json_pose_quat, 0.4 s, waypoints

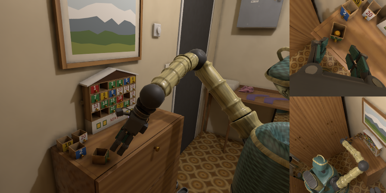R 638 109 79, 49 11 -87, 23 -97 0, 64. Camera 368 634 468, 30 -90 -32, -94 -33 3
{"arm": {"position": [0.638, 0.109, 0.079], "rotation": [0.028, -0.960, -0.112, -0.256], "gripper": 0.064}}

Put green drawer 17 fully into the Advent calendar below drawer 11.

{"arm": {"position": [0.658, 0.126, 0.048], "rotation": [0.029, -0.959, -0.116, -0.256], "gripper": 0.061}}
